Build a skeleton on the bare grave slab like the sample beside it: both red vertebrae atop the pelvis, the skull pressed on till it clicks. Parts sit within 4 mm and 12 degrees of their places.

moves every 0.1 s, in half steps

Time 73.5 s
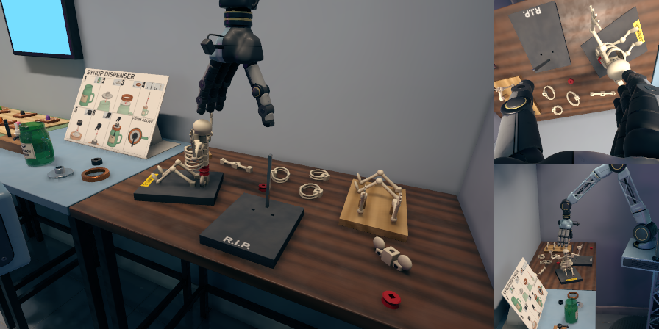C522 R498536420499600499425500566152t500408676i530590678m500590678r470590678e457393341

hold
Ri500503499r500503499
Ri500513494r500513494
Ri500520490r500520490
Ri500528482r500528482
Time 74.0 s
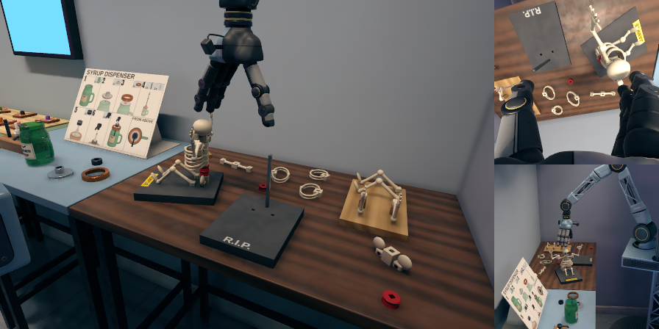C522 R498536420499600500425500566152t500408676i530605672m500590678r470605672e457393341

Ri500522485r500522485
Ri500515489r500515489
Ri500508494r500508494
hold
hold
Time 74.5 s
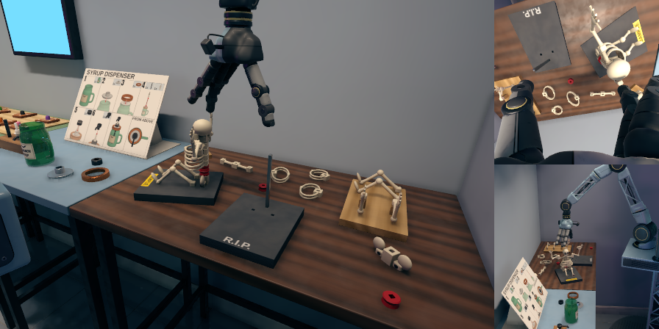C522 R498536420499600500425500566152t500407676i530624658m500590678r470624658e457393341

R510494492t500504500m500497500
R525486482498500501500t500507500m500493500
R551488461497498503500t500510500m500490500
R578500442494496507500t500511500m500489500
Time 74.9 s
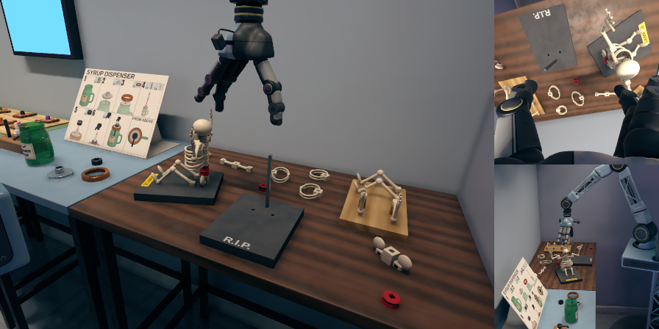C522 R505534415498600498424500565142t500416676i530624658m500581679r470624658e458393339

R599512429493494509500t500510499m500489499
R606518424489492511500t500508499m500489499
R606522424487492511500t500506499m500490499
R604528425485492512500t500506500m500490500
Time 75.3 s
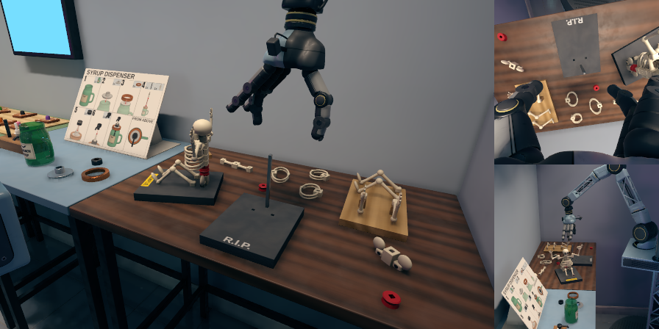C522 R524537401491599492421498561122t500424676i530624658m500569678r470624658e471398335

R602536426486492514500t500507500m500489500
R601544428485490512500t500508500m500488500
R597552430484490513500t500509500m500488500
R592558434484490513500t500509500m500488500
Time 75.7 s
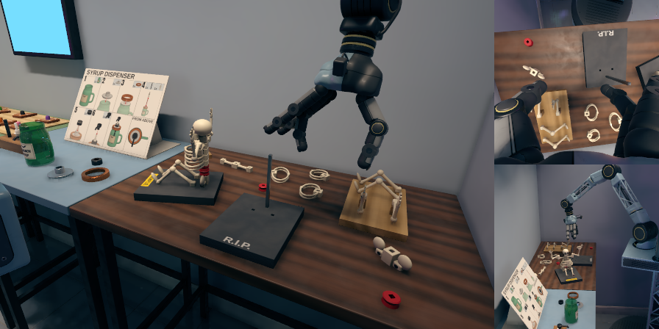C522 R545546385482596481417495556101t500432676i530624658m500556678r470624658e488410335

R592564434485490510500t500509500m500488500
R592566434486492508500t500509500m500488500
R587566438488492507500t500509500m500488500
R583570442488494507500t500509500m500495500
